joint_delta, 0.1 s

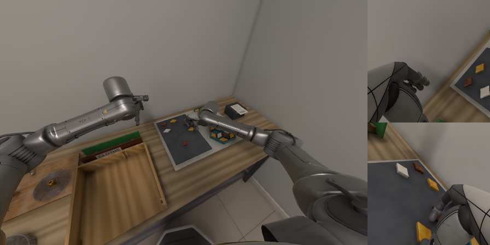R joints 44 43 -52 94 51 -53 15, 706 -171 44, 1 0 -100, 78 63 1, 20, tips 15 25 122, 17 76 124, 7 47 80, -11 43 71. L joints 60 45 -54 117 41 -93 73, 661 126 239, 0 0 -100, -100 0 0, 104, tips 9 10 133, 25 -112 135, 6 -113 135, -11 -113 131. Torso joints 774. Camera 138 -15 657, 71 -13 -69, -17 -98 0

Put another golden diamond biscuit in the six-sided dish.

R499498499497499503498501t500500500m500500500r500500500
